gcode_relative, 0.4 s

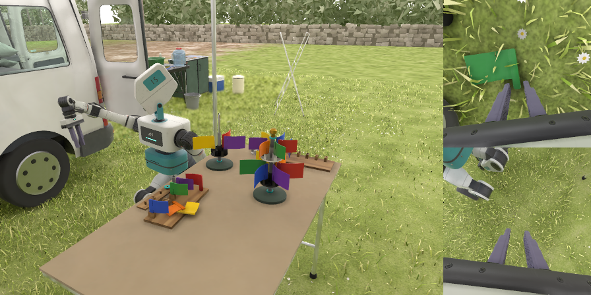R 479 -246 838, -6 19 -98, 95 32 0, 31. L 52 366 29, 0 0 -100, 70 71 0, 31. Base. Camera 1300 1514 1527, -71 -59 -38, -63 77 -1

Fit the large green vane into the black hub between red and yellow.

T2 G91 G1 X0.5 Y0.0 Z-2.1
